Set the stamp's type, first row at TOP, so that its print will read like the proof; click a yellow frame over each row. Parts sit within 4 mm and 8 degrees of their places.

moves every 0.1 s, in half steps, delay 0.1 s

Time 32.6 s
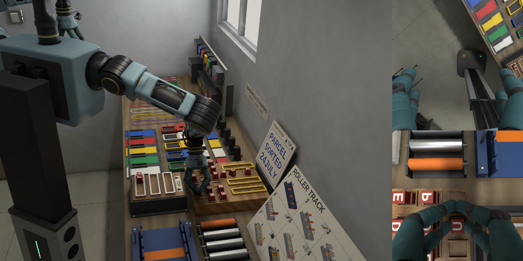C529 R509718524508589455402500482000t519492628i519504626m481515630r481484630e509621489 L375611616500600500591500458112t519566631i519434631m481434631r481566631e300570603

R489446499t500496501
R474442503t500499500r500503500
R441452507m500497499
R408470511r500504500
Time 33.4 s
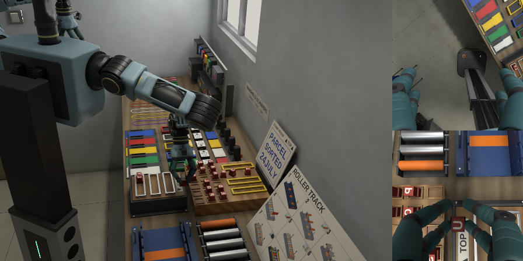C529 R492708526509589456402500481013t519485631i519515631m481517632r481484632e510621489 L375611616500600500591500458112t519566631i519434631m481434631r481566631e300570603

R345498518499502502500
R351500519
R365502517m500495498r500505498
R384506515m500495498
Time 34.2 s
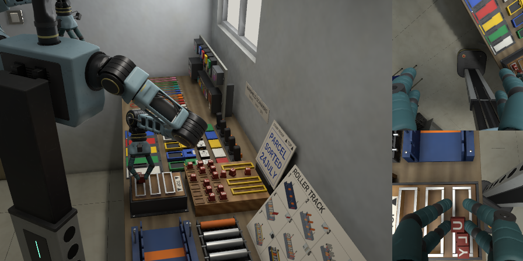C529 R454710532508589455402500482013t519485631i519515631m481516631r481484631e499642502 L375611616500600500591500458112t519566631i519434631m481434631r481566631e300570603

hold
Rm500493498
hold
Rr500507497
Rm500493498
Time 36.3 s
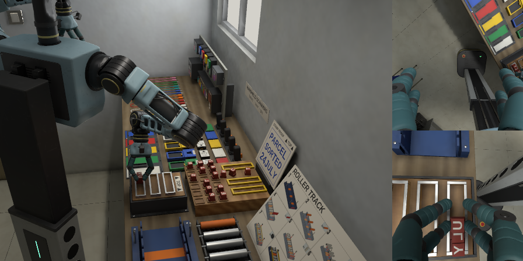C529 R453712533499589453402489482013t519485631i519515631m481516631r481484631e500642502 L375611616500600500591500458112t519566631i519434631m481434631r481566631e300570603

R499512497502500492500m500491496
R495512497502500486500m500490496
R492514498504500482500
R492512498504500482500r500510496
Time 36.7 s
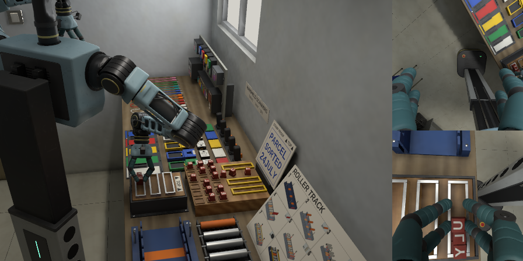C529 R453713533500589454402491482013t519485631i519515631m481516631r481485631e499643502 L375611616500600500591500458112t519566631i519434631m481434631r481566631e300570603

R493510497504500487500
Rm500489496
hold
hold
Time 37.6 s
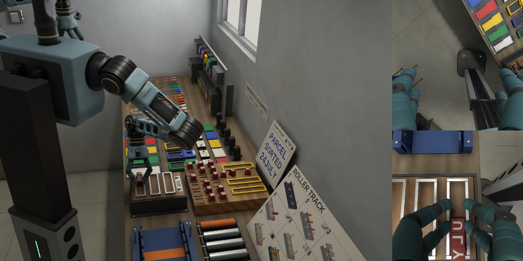C529 R452715533507589455402499482015t519484631i519516631m481516631r481484631e497645503 L375611616500600500591500458112t519566631i519434631m481434631r481566631e300570603

Rm500500497r500499497
Rm500501498r500499499
Rm500502500r500498500
Rm500503500r500497500
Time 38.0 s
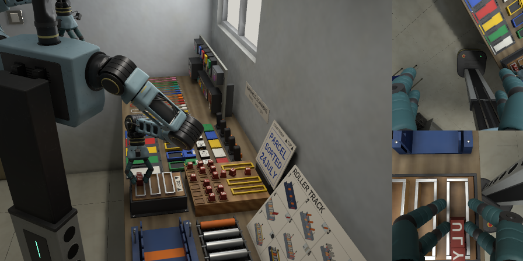C529 R452715533507589455402499482029t519477631i519522631m481517629r481482629e497645503 L375611616500600500591500458112t519566631i519434631m481434631r481566631e300570603

R501490498m500504502r500496502
R501474498499500497500m500505502r500496502
R509462500
R522456506
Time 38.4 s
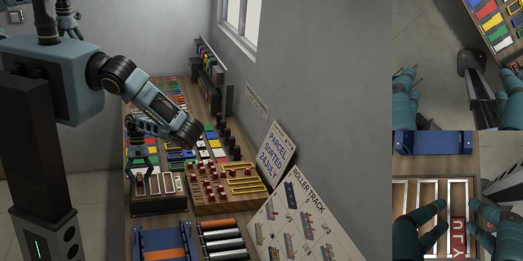C529 R452713533508589455402500482029t519477631i519523631m481521630r481478630e497645503 L375611616500600500591500458112t519566631i519434631m481434631r481566631e300570603

R549464517500500500500
R583476531
R611488542
R627496550
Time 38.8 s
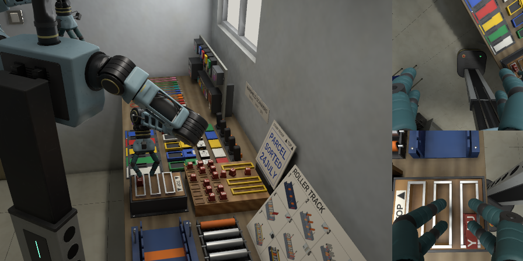C529 R460708536508589455402500482029t519477631i519523631m481523631r481477631e500641503 L375611616500600500591500458112t519566631i519434631m481434631r481566631e300570603

R634498554
R636498555
R638498555
R637498553501498498500
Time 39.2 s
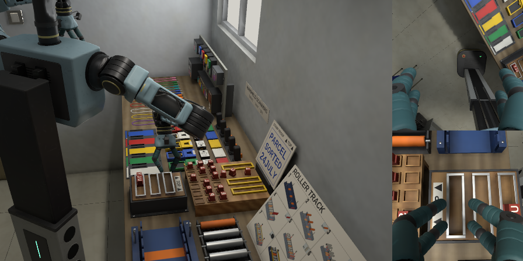C529 R480708545507589455402499482029t519477631i519523631m481523631r481477631e505635503 L375611616500600500591500458112t519566631i519434631m481434631r481566631e300570603

R637498553
R633498551
R621504548
R604510542
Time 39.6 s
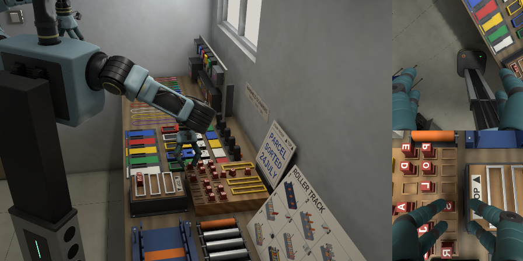C529 R501708553508589455402499482029t519477631i519523631m481523631r481477631e506632506 L375611616500600500591500458112t519566631i519434631m481434631r481566631e300570603

R576520530
R551526518501498498500
R527524509
hold
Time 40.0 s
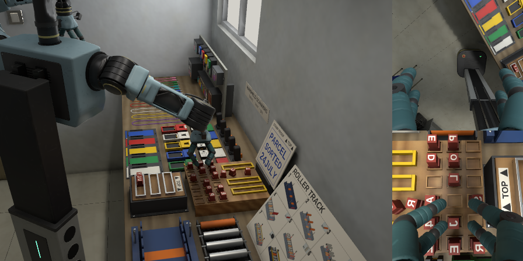C529 R513711558508589455402499482029t519477631i519523631m481523631r481477631e506633511 L375611616500600500591500458112t519566631i519434631m481434631r481566631e300570603

hold
hold
R498500499
hold
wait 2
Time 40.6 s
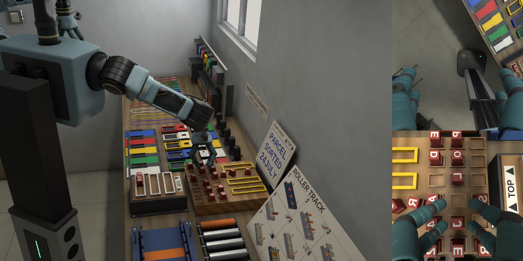C529 R514712558509589455402500481029t519477631i519523631m481523631r481477631e505633513 L375611616500600500591500458112t519566631i519434631m481434631r481566631e300570603

hold
R498498499
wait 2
R498510499
R498520499500502500500
R498530499
R500532500
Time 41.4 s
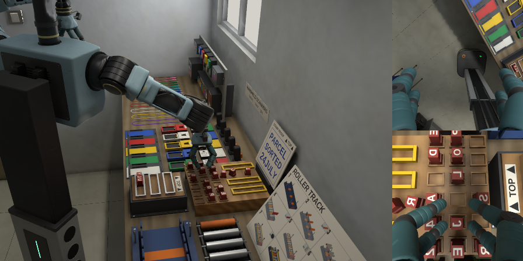C529 R514714558508589455402500482029t519477631i519523631m481523631r481477631e505634513 L375611616500600500591500458112t519566631i519434631m481434631r481566631e300570603

R498524499
hold
R499506497
hold
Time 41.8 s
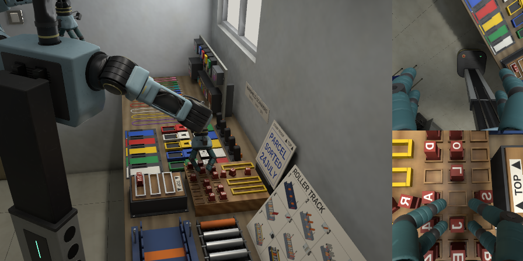C529 R514718559508589455402500482029t519477631i519523631m481523631r481477631e504636515 L375611616500600500591500458112t519566631i519434631m481434631r481566631e300570603

hold
hold
Rt500505500i500495500m500496500r500505500
hold
Ri500495500m500496500
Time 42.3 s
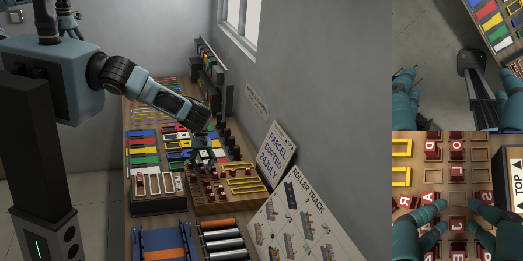C529 R514718558508589455402500482026t519479631i519521631m481521631r481479631e504636515 L375611616500600500591500458112t519566631i519434631m481434631r481566631e300570603

Rt500505500i500495500m500496500r500505500
Rm500496500
Rt500508497i500488496m500488496r500512496
Rt500516493i500475488m500475488r500525488
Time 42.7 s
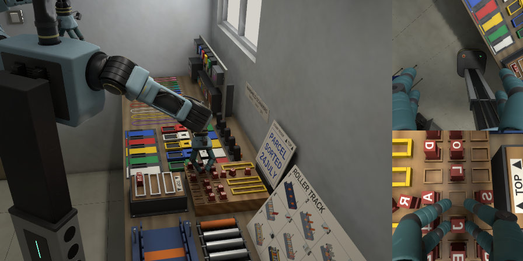C529 R514718558508589455402500482015t519485631i519516631m481517631r481483631e504636514 L375611616500600500591500458112t519566631i519434631m481434631r481566631e300570603

Rt500518490i500471483m500470483r500531483
R498496499t500510495i500483490m500475487r500525487
R498482499t500492504i500511505m500500501r500500501
R498464499t500491504i500513505
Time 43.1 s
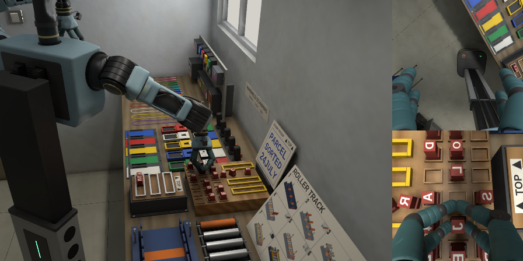C529 R514718559508589455402500482000t519493627i519503626m481515630r481485630e504636514 L375611616500600500591500458112t519566631i519434631m481434631r481566631e300570603

R495444496m500499502r500500501
R488434492i500507502
R468442480r500502500
R442458468m500497499
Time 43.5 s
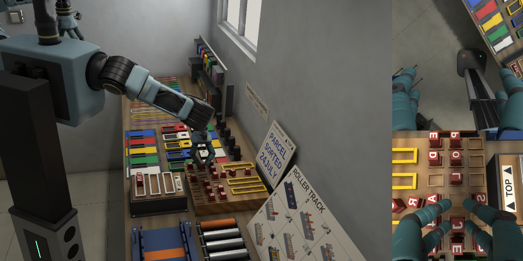C529 R513710558508589455402500482015t519484631i519515631m481517632r481483632e506633512 L375611616500600500591500458112t519566631i519434631m481434631r481566631e300570603

R413478451t500501500r500503499
R391488441m500496499r500504499
R377496434
R371498431m500496498
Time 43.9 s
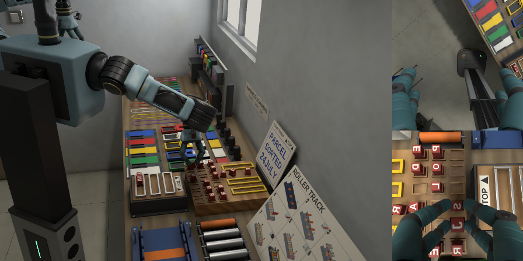C529 R501706552509589455402501482014t519485631i519515631m481516632r481483632e507631506 L375611616500600500591500458112t519566631i519434631m481434631r481566631e300570603

R369500430r500505498
R369500430
R368500429m500496498
R368500429m500495498r500505498
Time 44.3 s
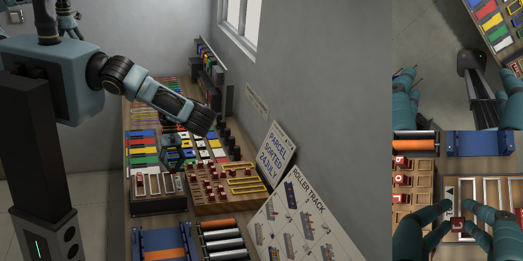C529 R481706541509589455402501482014t519485631i519515631m481517632r481484632e507632501 L375611616500600500591500458112t519566631i519434631m481434631r481566631e300570603

R371500431
R378500435r500505498
R396506445
R414514456m500494498r500506498
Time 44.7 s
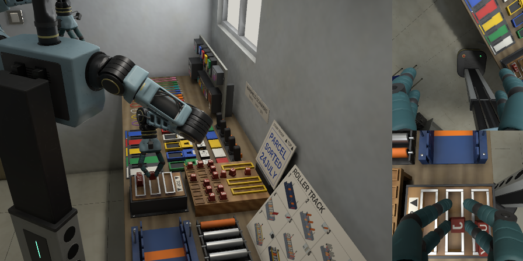C529 R462706531509589455402501482014t519485631i519515631m481516631r481484631e504636499 L375611616500600500591500458112t519566631i519434631m481434631r481566631e300570603

R442524472
R467530486
R485524495
Rm500493498
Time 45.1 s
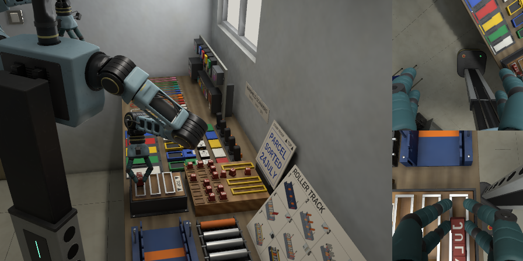C529 R453710527508589455402500482014t519485631i519515631m481516631r481484631e500641499 L375611616500600500591500458112t519566631i519434631m481434631r481566631e300570603

Rr500507498
hold
R499500497m500493498
hold
Rm500492498
Rr500508497
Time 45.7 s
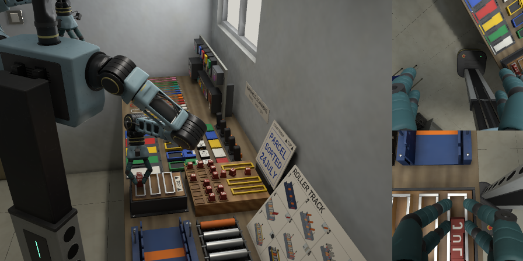C529 R453711527508589455402500482014t519485631i519515631m481516631r481484631e499642499 L375611616500600500591500458112t519566631i519434631m481434631r481566631e300570603

R502500501500500504500
R503502504498502514500
R505504507497502521500m500492497
R506506505497502521500
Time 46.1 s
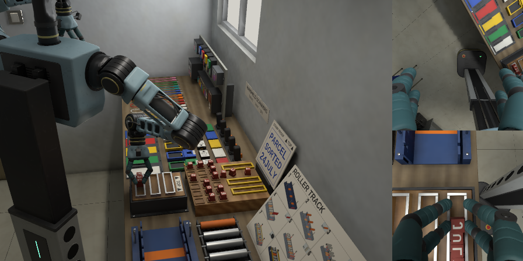C529 R453711528505589454402496482014t519485631i519515631m481516632r481484631e500642499 L375611616500600500591500458112t519566631i519434631m481434631r481566631e300570603

R505506503498500517500m500491497r500508498
R506508501
R504508497499500502500r500509497
R499510497502500492500r500509497e497504510
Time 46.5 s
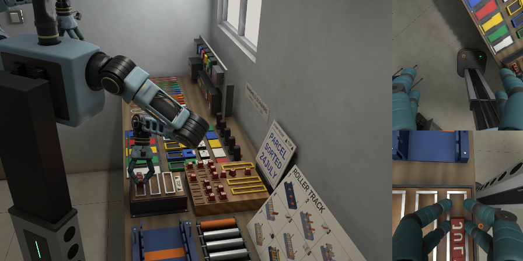C529 R454712528497588453402488483014t519485631i519515631m481516631r481484631e501640498 L375611616500600500591500458112t519566631i519434631m481434631r481566631e300570603

R495512497502500486500
R492514498504500482500m500491496
R492514498504500482500r500510497
R492510498502500486500
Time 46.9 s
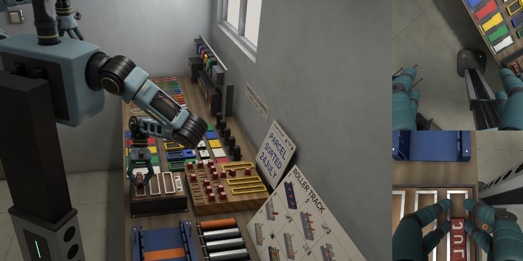C529 R453714528503589454402494483014t519485631i519515631m481516631r481484631e500641499 L375611616500600500591500458112t519566631i519434631m481434631r481566631e300570603

R495506497
hold
Rm500490496r500510496
Rm500490497
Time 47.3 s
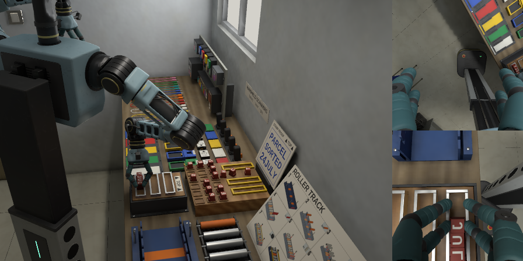C529 R453715528507589455401499483014t519485631i519515631m481516631r481484632e499643500 L375611616500600500591500458112t519566631i519434631m481434631r481566631e300570603

hold
hold
Rr500510496
R501500498
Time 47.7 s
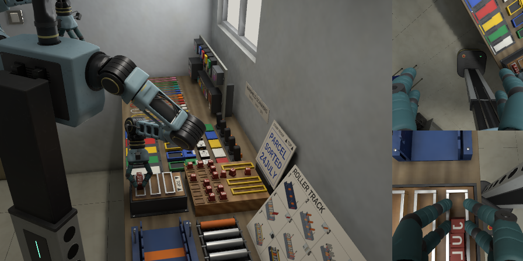C529 R453715528507589455401499483014t519485631i519515631m481516631r481484631e499643500 L375611616500600500591500458112t519566631i519434631m481434631r481566631e300570603

R502502496m500489496
Rr500510496
hold
Rm500488496r500511496
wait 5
Rm500488496
hold
Rm500487496
hold
hold
hold
Rt500493500i500506500m500494496r500505497
Rt500492500i500508500m500497497r500502497
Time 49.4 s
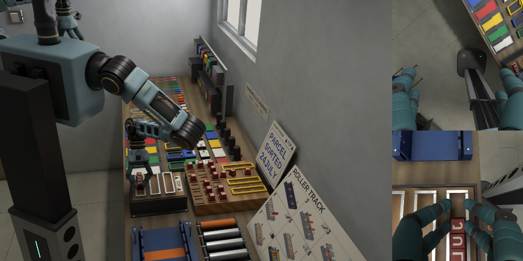C529 R453716528507589455401499483014t519485631i519516631m481516631r481484631e499643500 L375611616500600500591500458112t519566631i519434631m481434631r481566631e300570603

Rm500498497r500501497
Rm500499498r500500498
Rm500500499r500499499
Rm500502499r500499500
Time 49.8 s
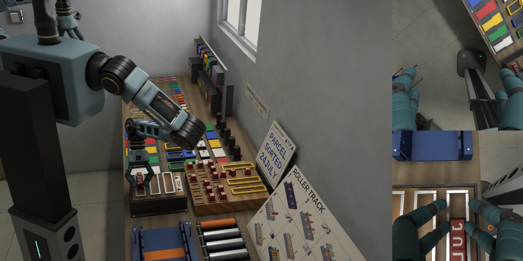C529 R453716528507589455401499483029t519477631i519523631m481517629r481483629e499643500 L375611616500600500591500458112t519566631i519434631m481434631r481566631e300570603

R499496497m500503500r500498500
R499482497m500503500r500496501
R503468499m500504502r500496502
R515458505501500498500m500504502r500496502
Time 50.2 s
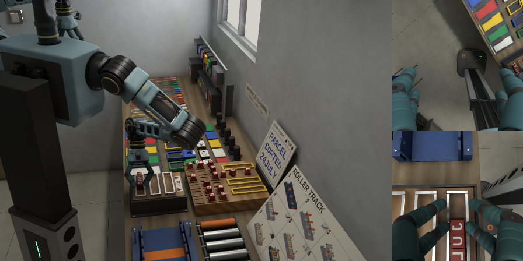C529 R453715528507589455401499483030t519477631i519523631m481519629r481480629e499643500 L375611616500600500591500458112t519566631i519434631m481434631r481566631e300570603

R531458513
R563468526
R594482541
R617492552
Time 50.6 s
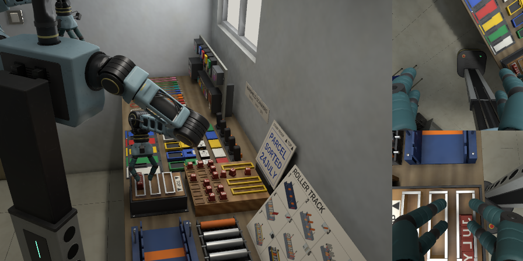C529 R459709530508589455401500483030t519477631i519523631m481522631r481477631e501640499 L375611616500600500591500458112t519566631i519434631m481434631r481566631e300570603

R629496556
R634498558
R636498559
R636498559
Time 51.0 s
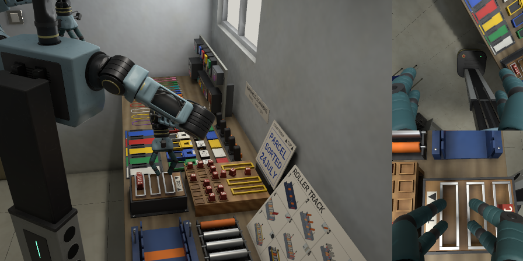C529 R478708539508589455401500483030t519477631i519523631m481522631r481477631e506634500 L375611616500600500591500458112t519566631i519434631m481434631r481566631e300570603

R636498559501498498500
R636498559
R635498561
R633498560
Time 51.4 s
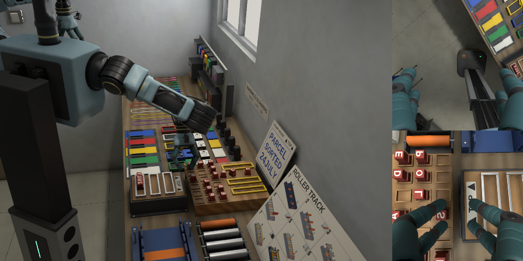C529 R499708548508589455402500483030t519477631i519523631m481522631r481477631e507631503 L375611616500600500591500458112t519566631i519434631m481434631r481566631e300570603

R628500557503498499500
R612506550
R594512541
R567520528501498498500
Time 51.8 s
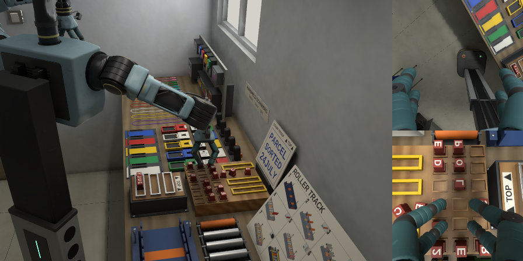C529 R518709557507589455402499482030t519477631i519523631m481522631r481477631e507631510 L375611616500600500591500458112t519566631i519434631m481434631r481566631e300570603

R543524516
R521520508
hold
R500506500
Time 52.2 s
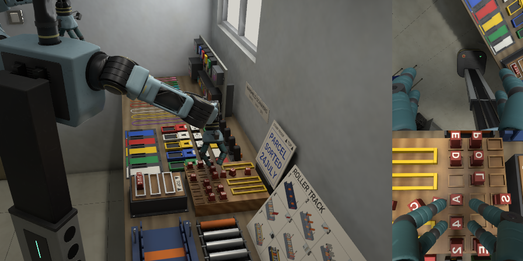C529 R525712560508589455402499482030t519477631i519523631m481522631r481477631e505632516 L375611616500600500591500458112t519566631i519434631m481434631r481566631e300570603

hold
hold
hold
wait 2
R498498499
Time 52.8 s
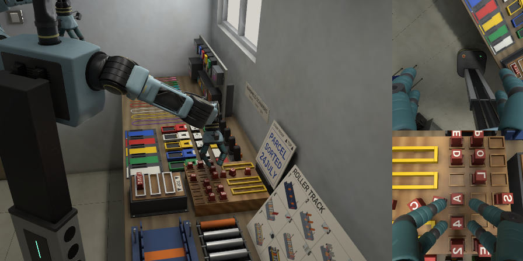C529 R525712560508589455402500482030t519477631i519523631m481522631r481477631e505633516 L375611616500600500591500458112t519566631i519434631m481434631r481566631e300570603

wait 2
R498508499
R500520500500502500500
R501528498
R498530499
R498522499
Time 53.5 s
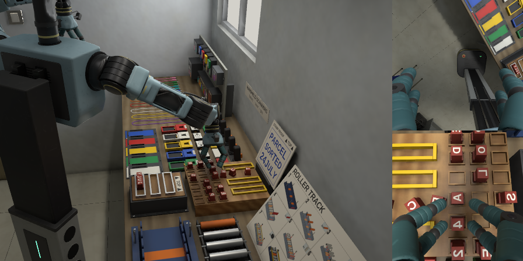C529 R525715561508589455402500482030t519477631i519523631m481522631r481477631e504634518 L375611616500600500591500458112t519566631i519434631m481434631r481566631e300570603

hold
R498506499
hold
R499500497
